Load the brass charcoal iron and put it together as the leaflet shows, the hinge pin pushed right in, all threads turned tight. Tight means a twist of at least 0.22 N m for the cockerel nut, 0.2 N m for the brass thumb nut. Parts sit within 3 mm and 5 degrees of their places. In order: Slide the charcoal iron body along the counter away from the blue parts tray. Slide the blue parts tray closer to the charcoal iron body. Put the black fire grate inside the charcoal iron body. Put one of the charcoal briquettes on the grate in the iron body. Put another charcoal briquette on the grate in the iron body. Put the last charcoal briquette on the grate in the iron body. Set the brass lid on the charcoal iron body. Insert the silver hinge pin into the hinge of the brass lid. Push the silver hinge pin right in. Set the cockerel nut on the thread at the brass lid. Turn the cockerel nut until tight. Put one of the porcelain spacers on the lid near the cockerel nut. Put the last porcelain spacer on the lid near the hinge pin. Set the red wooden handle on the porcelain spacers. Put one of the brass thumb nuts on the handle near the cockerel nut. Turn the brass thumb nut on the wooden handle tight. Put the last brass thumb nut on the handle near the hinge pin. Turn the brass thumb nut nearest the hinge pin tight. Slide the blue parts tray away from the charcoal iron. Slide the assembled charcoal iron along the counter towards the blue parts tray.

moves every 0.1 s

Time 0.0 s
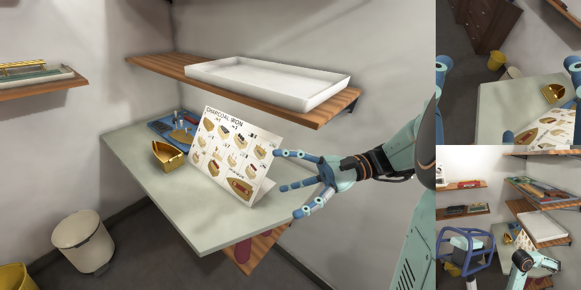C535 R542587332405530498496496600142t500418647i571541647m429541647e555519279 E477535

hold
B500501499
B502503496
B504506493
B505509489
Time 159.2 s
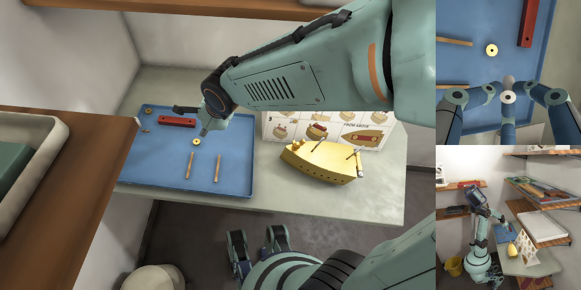C559 R496614337482590539547472584014t500484646i513507646m487507646e548506255 E493559

R552483493505501498500
R553484493502501496500
R554484494498502495500
R554484494496502495500
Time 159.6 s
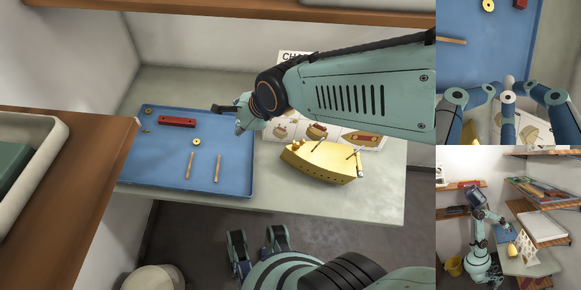C559 R520607334486589543547467582014t500484646i513507646m487507646e555504239 E493559

R553484494493501494500
R553485493490501494500
R554486492486501494500t500508496i489495495m511495494
R554486492483501494500
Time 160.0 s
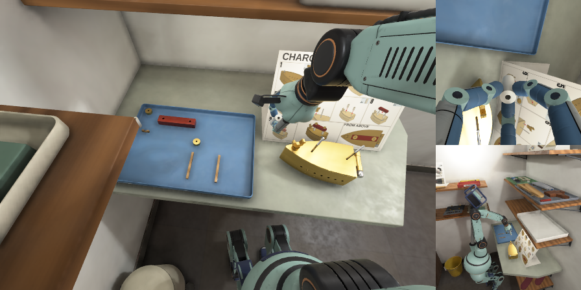C559 R543600330494595531546475585014t500484646i513507646m487507646e551504232 E493559

R553488491482501494500
R552490490482500495500
R548493490484500497500
R541497490486501498500
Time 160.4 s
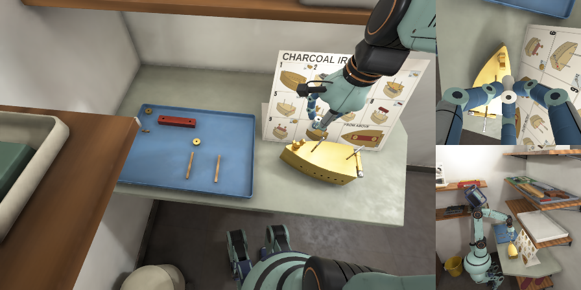C559 R563596326499600509545492589014t500485646i513507647m487508646e547504241 E493559

R529501492491500499500
R519503495495500499500
R509502498
R503501499499500500500
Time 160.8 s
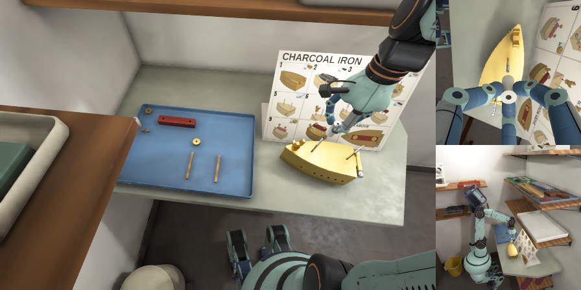C559 R575597322500600498546501589014t500485646i513507647m487508646e548505246 E493559

R500500500499500500500
hold
hold
R496501498501500500500
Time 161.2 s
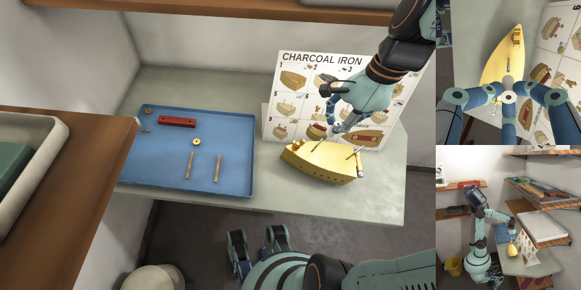C559 R575597322500600497546502589014t500485646i513507647m487508646e548505246 E493559

R492501497503500500500
R494501498
hold
R500500501500500501500
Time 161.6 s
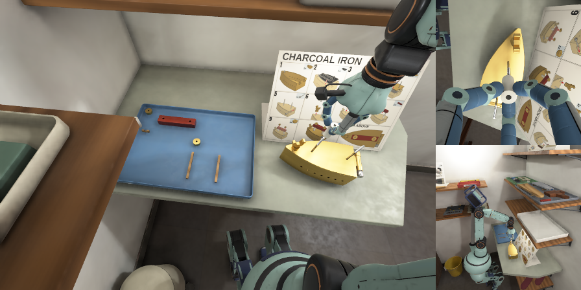C559 R573597321500600500545500589014t500485646i513507647m487508646e547505244 E493559

R500500500
hold
R500501500
R500505500
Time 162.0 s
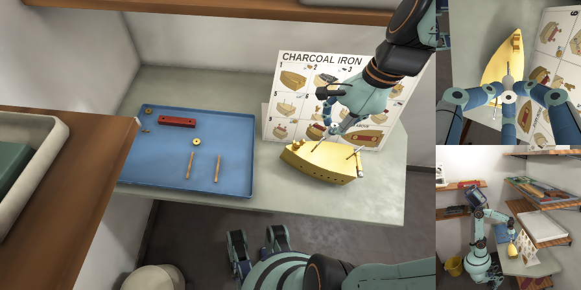C559 R573597321500600500546500589014t500485646i513507647m487508646e547505244 E493559

R500510500501500500500
R499510500
R500508500
hold
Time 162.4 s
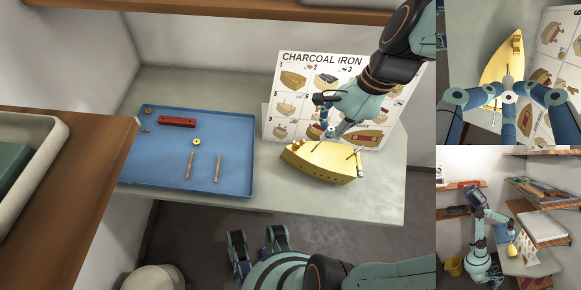C559 R573601321499600501546499589014t500485646i513507647m487508646e548505245 E493559

R500501500i488494494
hold
hold
R500510500
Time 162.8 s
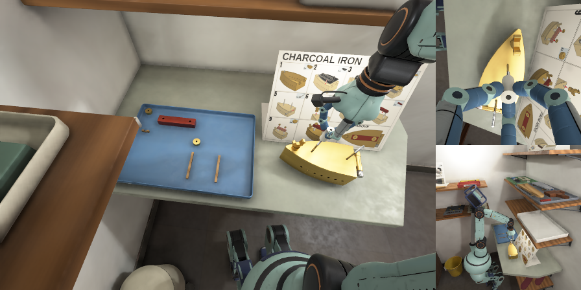C559 R573602321500600501546499589014t500485646i513507647m487508646e548505245 E493559

R500520500
R500526500
R500527500
R500525500
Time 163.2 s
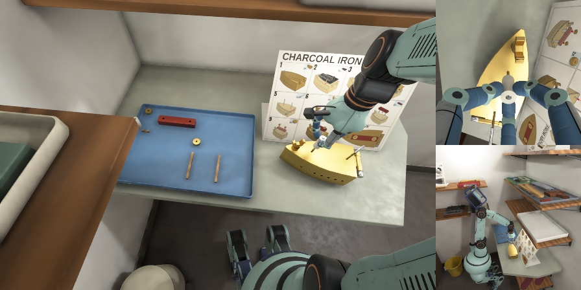C559 R573612321499600501545499589014t500485646i513507647m487508646e549505250 E493559

R500521500
R500517500
R500512500t500505497i491496495m508495496
R500507500t500502499i497499499m503498499
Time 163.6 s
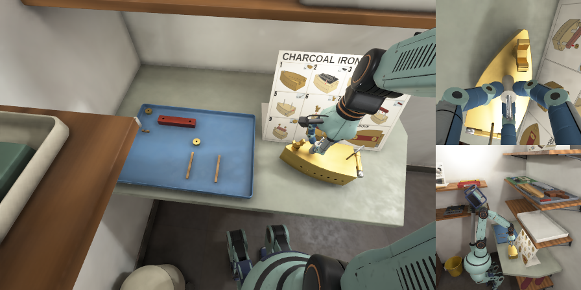C559 R573620321499600501545499589015t500484646i513507647m487508646e550506254 E493559

Rt500499500i501501500m499501500
Rt500497500i503502500m497502500
Rt500497500
Ri502501500
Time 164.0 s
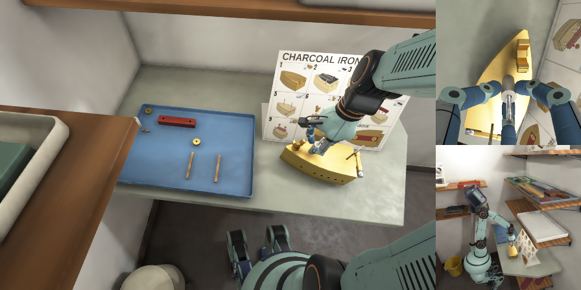C559 R573621321499600501545499589020t500482646i515509647m485509647e551506254 E493559

Ri503501500m498501500
Ri502501500m498501500
Rt500499501
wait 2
R500489500
R499479501t500496500i503502500m497502500
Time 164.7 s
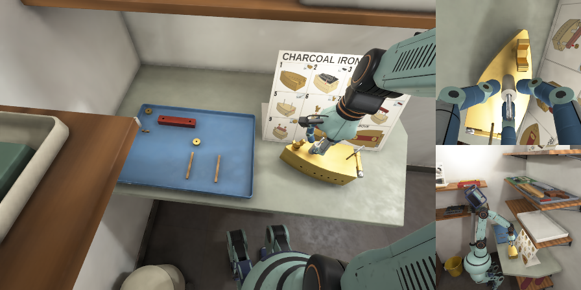C559 R573619321499600501545499589025t500480647i518510647m483510647e550506253 E493559

R495479506505497500500
R488484513510494500500
R475488520515492500500
R462492527518490500500m499500500
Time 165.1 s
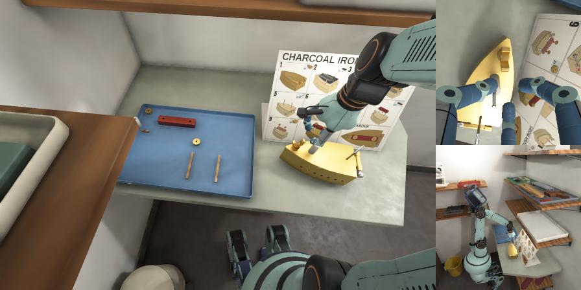C559 R567611327499599515539487591032t500476647i521512647m480512647e548505246 E493559

R453496528517491501500
R448498526515494503500
R445500522513496504500
R444501519511497505500
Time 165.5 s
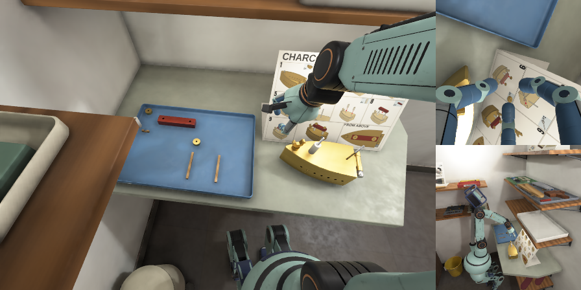C559 R545610339495593536530467589032t500476647i521512647m479512647e550505243 E493559

R443503517508499506500
R441504515506500507500
R440505513504500508500
R440505511502500508500
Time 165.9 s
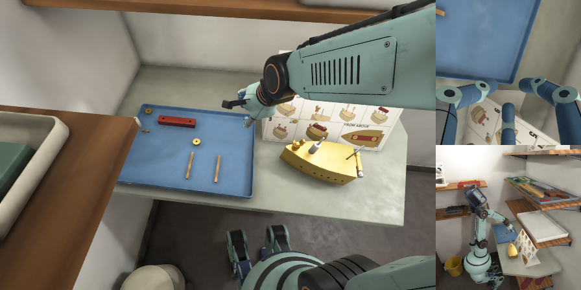C559 R523611345488589544532461586032t500476647i521512647m479512647e550505251 E493559

R440506509500501507500
R439508508499502507500
R439509508498502507500
R441509508497502506500
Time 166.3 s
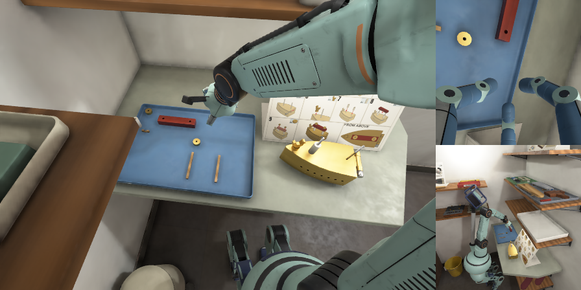C559 R494614350480587544538466586032t500476647i521512647m479512647e544509262 E493559

R441509508496502505500
R441510508495502504500
R441511508493503502500
R441511508492503501500
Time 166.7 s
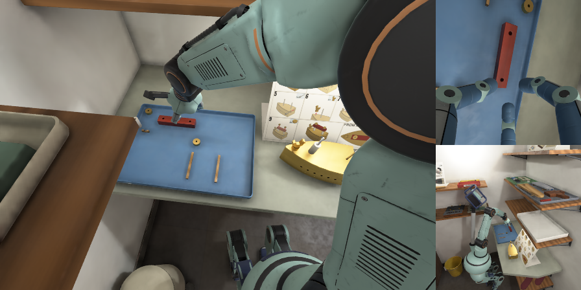C559 R468618354478590538544474586032t500476647i521512647m479512647e531516275 E493559

R442511509491503500500
R442512509490503498500
R441514509489503496500
R444515509488504495500
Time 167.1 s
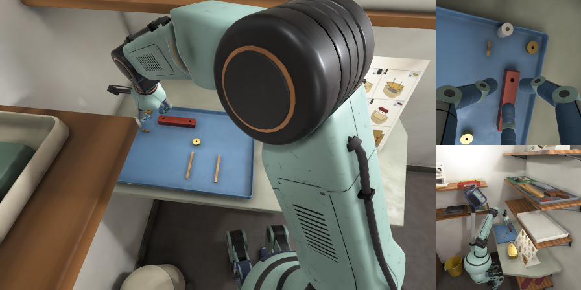C559 R442624357483596524547486587032t500476647i521512647m479512647e512531287 E493559

R451515509488504495500
R460515508490503495500
R473512506493502496500
R485508503495501498500
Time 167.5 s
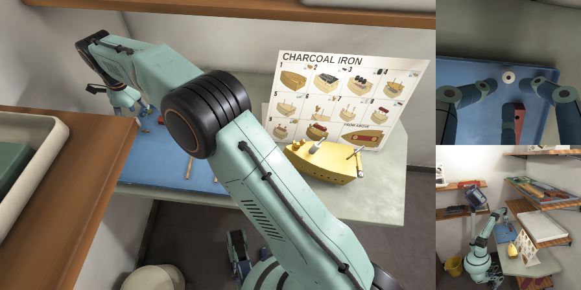C559 R425630359493599509551496586032t500476647i521512647m479512647e494557296 E493559

R493503502
R498501501500500500500
hold
hold
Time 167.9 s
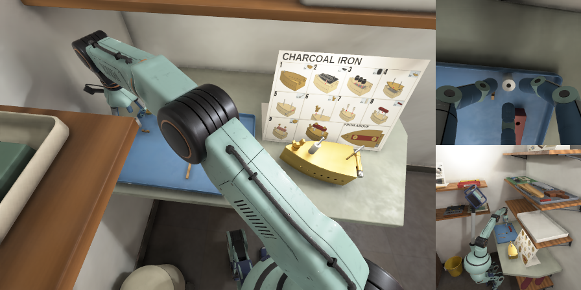C559 R423631360493599507551497586032t500476647i521512647m479512647e492562297 E493559

hold
hold
R500507501
R500514502
R500517502
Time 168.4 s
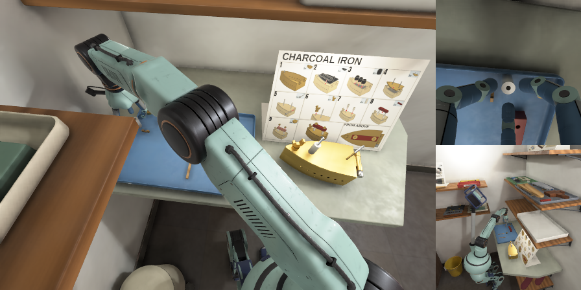C559 R423633360493599507551497586032t500476647i521512647m479512647e492563297 E493559

R500515501
R500508500
hold
hold
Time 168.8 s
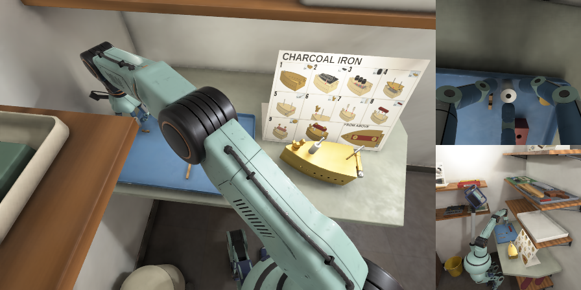C559 R423638360493599507551497586032t500476647i521512647m479512647e491564298 E493559

Rt500505500i495498500m505497500
hold
Rt500505500i495497500
Rt500505500i495497500m505497500
